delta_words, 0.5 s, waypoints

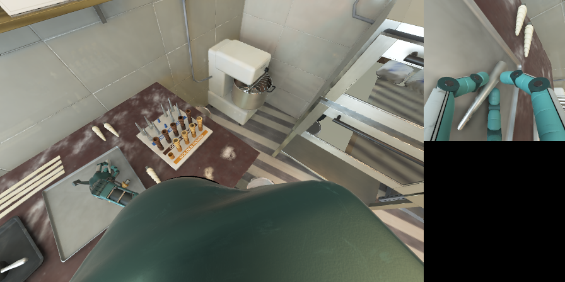R -559 730 258, -35 50 79, 69 -43 58, 20, tips 0 -18 152, 16 10 153, -16 9 153. Base. Camera 1534, 0 86 50, 100 0 0

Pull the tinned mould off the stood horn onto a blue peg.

R down 2 tipaway 0 close 20t500505498i495497498m505497498 B500500500
